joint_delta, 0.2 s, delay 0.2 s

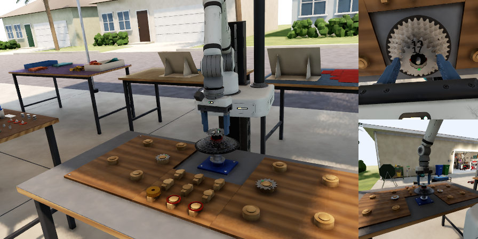R joints -11 28 120 1 32 22, 501 89 135, 0 1 -100, -19 -98 -1, 71. Torso joints 578. Base. Camera 1446 383 514, -86 -40 -32, -39 92 -9

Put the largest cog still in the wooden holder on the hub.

R500525502501473497490 B500500500
